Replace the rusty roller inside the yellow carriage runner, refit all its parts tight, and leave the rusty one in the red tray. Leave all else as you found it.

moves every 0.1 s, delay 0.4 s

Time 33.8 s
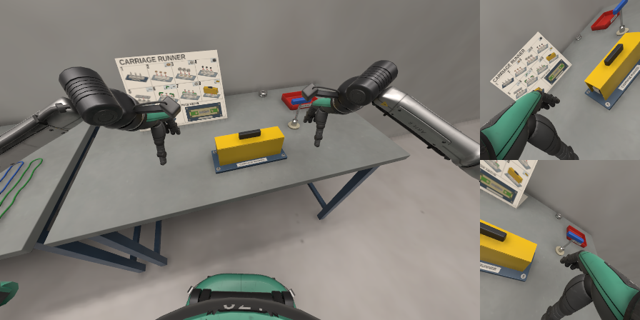C549 R557582353500600500502500600096t515488623i521606624m504606625r487607622l472604602e612557266 L451577332500600501497501400096t515512623i521394624m504394625r487393622l472396602e382554261

hold
R500496496
R500491489
R499482479
R499474469
R499474469 L500499499
R499480476
R500488486
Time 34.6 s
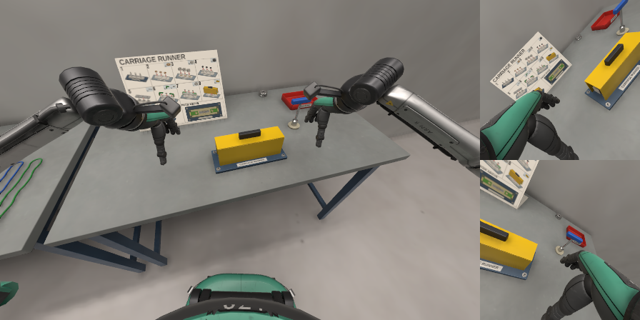C549 R557578348500600501502499600096t515488623i521606624m504606625r487607622l472604602e614555264 L451577332500600501497500400096t515512623i521394624m504394625r487393622l472396602e382554261

R500495495
hold
hold
hold
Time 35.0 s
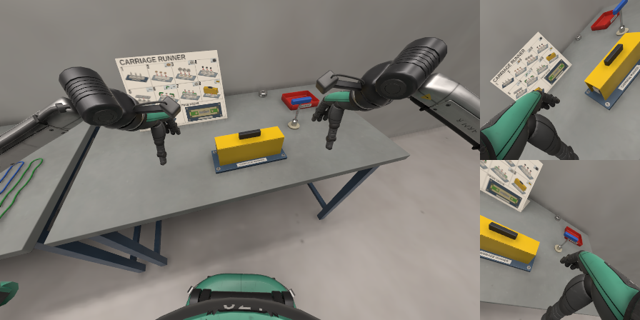C549 R557570338500600501502499600096t515488623i521606624m504606625r487607622l472604602e618551260 L451577332500600501497501400096t515512623i521394624m504394625r487393622l472396602e382554261

hold
R497500499500500502500
R493501499499501506500
R489502497497503511500
R484502496496504515500e502500497
